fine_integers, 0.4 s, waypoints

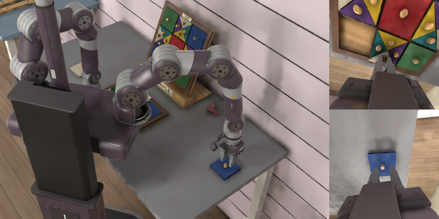R 167 -537 55, 0 0 -100, -50 -86 0, 32. L 260 57 52, 0 0 -100, -45 -90 0, 13. Base. Camera -965 -590 1389, 69 19 -69, 28 -96 1
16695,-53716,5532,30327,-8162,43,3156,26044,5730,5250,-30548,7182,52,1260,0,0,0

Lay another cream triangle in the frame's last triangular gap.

16677,-53702,5556,30324,-8154,4,3156,26014,5896,5208,-30541,7172,48,0,-2,-44,12
